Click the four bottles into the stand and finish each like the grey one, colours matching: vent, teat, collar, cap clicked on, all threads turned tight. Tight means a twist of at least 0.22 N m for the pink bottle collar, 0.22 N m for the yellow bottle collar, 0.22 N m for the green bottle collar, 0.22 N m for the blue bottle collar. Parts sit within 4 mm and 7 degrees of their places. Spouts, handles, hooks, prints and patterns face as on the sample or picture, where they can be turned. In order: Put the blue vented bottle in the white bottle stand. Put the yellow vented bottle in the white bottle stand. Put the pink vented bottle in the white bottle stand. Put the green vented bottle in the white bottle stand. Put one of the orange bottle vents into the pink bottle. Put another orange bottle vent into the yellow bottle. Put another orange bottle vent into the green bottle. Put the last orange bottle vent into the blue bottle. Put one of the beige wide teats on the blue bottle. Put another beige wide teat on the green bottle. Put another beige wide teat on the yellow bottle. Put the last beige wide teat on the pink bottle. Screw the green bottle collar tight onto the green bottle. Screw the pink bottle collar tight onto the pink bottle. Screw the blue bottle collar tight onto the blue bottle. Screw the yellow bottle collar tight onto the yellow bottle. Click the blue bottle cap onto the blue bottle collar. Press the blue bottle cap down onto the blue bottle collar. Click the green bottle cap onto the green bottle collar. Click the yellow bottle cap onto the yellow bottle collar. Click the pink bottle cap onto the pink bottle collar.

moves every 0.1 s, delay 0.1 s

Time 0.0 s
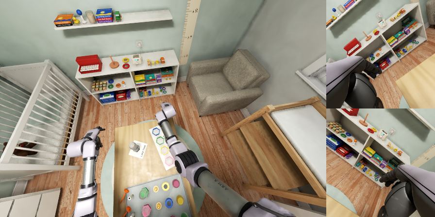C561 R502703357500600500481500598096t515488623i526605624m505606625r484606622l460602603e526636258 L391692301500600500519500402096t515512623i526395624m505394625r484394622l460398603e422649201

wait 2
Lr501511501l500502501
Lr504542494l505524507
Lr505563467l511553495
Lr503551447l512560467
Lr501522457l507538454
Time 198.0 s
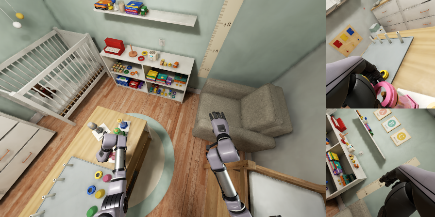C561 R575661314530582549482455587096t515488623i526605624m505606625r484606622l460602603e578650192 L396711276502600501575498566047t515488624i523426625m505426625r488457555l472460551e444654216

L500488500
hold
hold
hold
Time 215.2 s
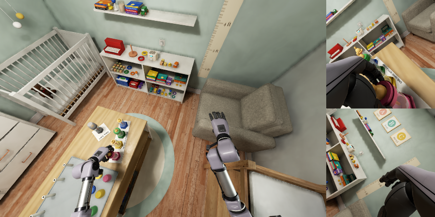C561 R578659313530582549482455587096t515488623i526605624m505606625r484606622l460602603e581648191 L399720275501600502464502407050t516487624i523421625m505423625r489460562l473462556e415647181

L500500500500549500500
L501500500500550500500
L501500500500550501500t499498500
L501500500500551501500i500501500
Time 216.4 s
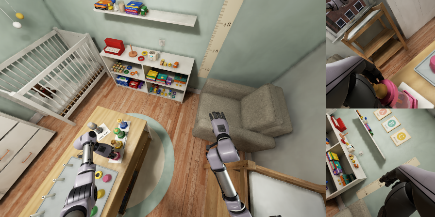C561 R575661314530582549482455587096t515488623i526605624m505606625r484606622l460602603e578650192 L396722277503600503408501538050t515487624i523420625m505423625r489460562l473462556e413644227

L501500500500514501500t501480497i499511499m500510497r500499499l500499499
L501500500500515501500t502469493i499516498m500514496r500499497l500499498
L500500500500514500500t501469492i499516497
L500500500500512500500t501467492i499518497m500516496r500499497l500499498
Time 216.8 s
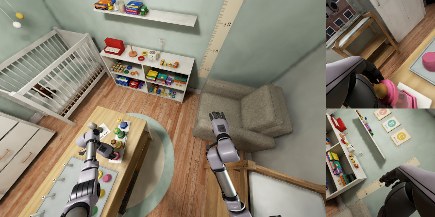C561 R575661314530582549482455587096t515488623i526605624m505606625r484606622l460602603e578650192 L397722277502600503416500554047t516485624i523421625m505424625r489459561l473462555e416643230

L500500499500510501500t500468492r500499497l500499498
L500500499500510501500m500516495l500499498
L500500499500508501500
L499500500500497500500r500499498l500499498
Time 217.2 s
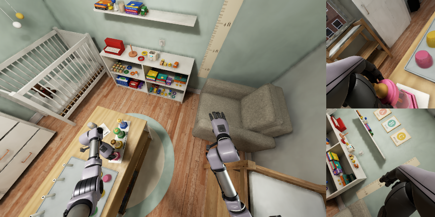C561 R575661314530582549482455587096t515488623i526605624m505606625r484606622l460602603e578650192 L397722277502600503425500566046t517485624i523422625m505425625r488458557l472460553e418643233

hold
hold
hold
hold
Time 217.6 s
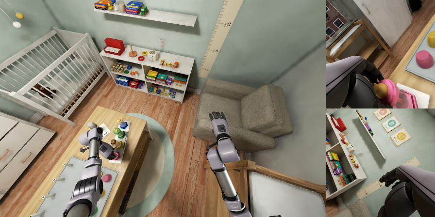C561 R575661314530582549482455587096t515488623i526605624m505606625r484606622l460602603e578650192 L397722277502600503423500564048t516486625i523421626m505424625r488457555l472459551e418643233

Lt500482497i499510499m500508498
Lt500498500i500501500m500501500
Lt500501500i500499500m500499500
hold
Lt499500500i500499500
L500501499t500501500m500499500
Lt500504500i500496500m500496500
Lt500507500i501493500m500491500r500502504l500502504
Lt499507500i501493500m500490500r500503506l501503505
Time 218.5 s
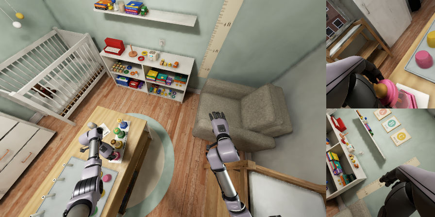C561 R575661314530582549482455587096t515488623i526605624m505606625r484606622l460602603e578650192 L397722277502600503423500564058t516491625i524416626m505419625r488458556l472460552e418643232

Lt499504500i500496500m500493500r500502508l501502506
Li500500499m500498500l500501505
Li500501500r500500504
Lt500499500
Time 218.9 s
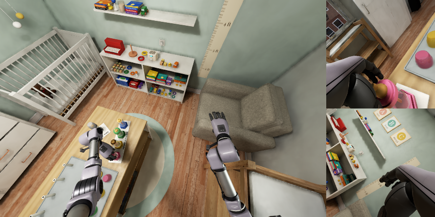C561 R575661314530582549482455587096t515488623i526605624m505606625r484606622l460602603e578650192 L397722277502600503423500564067t515495625i524413625m505413625r489460565l473462559e418643232

Lr500500502l500500501
L500493501500498500500
L500481500500494500500
L496476493500487500500
L488482481500476500500
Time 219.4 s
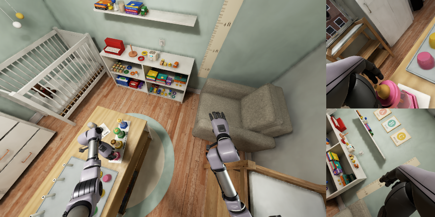C561 R575661314530582549482455587096t515488623i526605624m505606625r484606622l460602603e578650192 L397717277502600503419499559066t515494625i524413626m505413625r489460566l473462559e415645226

L481493470499468500500
L478501464499465499500
L479507463500465499500
L478510463500464499500
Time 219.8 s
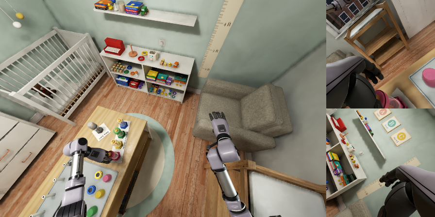C561 R578659313530582548482455587096t515488623i526605624m505606625r484606622l460602603e582648191 L393713265500600502403499524066t515494625i524413626m505413625r489460566l473462559e407643207

L478512463500464499500
L477513464500464500500
L478514464500464500500
L478515465501464500500
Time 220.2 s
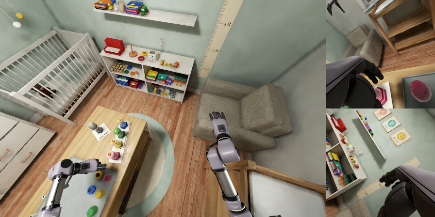C561 R575661314530582548482455587096t515488623i526605624m505606625r484606622l460602603e579649192 L380720249499600501406499467066t515494625i524413626m505413625r489460566l473462559e390633179

L478517465501465500500
L478518464500464499500
L479519466500465499500
L479520467500465500500
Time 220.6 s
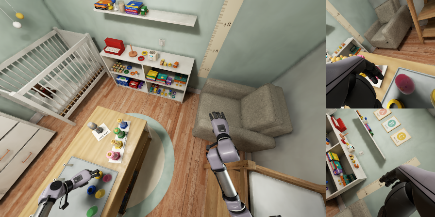C561 R575661314530582548482455587096t515488623i526605624m505606625r484606622l460602603e579650192 L371727235500600500435500424066t515494625i524413626m505413625r489460566l473462559e386625166

L480523467500465500500
L482526470500466500500
L485527475500468500500
L490525483500473500500
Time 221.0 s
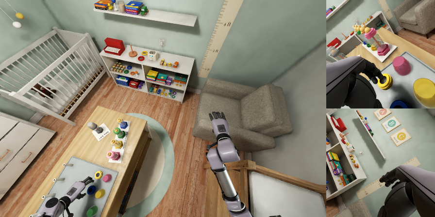C561 R575661314530582549482455587096t515488623i526605624m505606625r484606622l460602603e578650192 L363737221500600500481500402066t515494625i524413626m505413625r489460566l473462559e390626161

L494519491500482501500
L498510497500492501500
hold
hold
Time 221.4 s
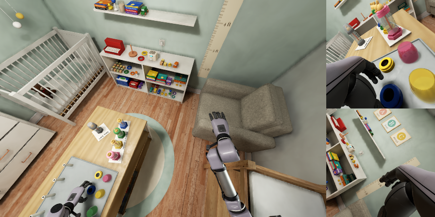C561 R575661314530582549482455587096t515488623i526605624m505606625r484606622l460602603e578650192 L361743218500600500503500400066t515494625i524413626m505413625r489460566l473462559e393629162

hold
L502507501t500498500i500502500m500503500
L502514502499499500500t500496500i500504500m500505500
L502516502t500496500i500504500m500505500
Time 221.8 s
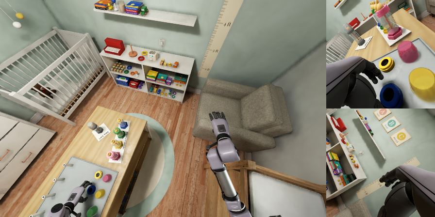C561 R575661314530582549482455587096t515488623i526605624m505606625r484606622l460602603e578650192 L361745218500600500503500400064t515493625i524414626m505414625r489460566l473462559e395632164

L501513501500500500500t500496500i500504500m500505500
L500508500t500496500i500504500m500505500
L501504500t500496500i500505500m500505500
L500502499t500496500i500505500m500505500
